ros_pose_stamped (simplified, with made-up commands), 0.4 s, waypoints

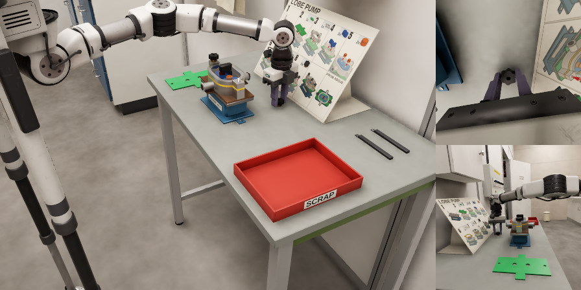R 830 -301 18, 0 0 -100, 99 -15 0, 30. Camera -76 -941 633, 56 58 -58, 70 -71 -3
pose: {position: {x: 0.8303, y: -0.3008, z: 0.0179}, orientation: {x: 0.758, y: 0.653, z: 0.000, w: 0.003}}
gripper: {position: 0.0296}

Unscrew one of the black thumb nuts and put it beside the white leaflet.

pose: {position: {x: 0.8303, y: -0.3008, z: 0.0149}, orientation: {x: 0.758, y: 0.652, z: 0.002, w: -0.001}}
gripper: {position: 0.0436}
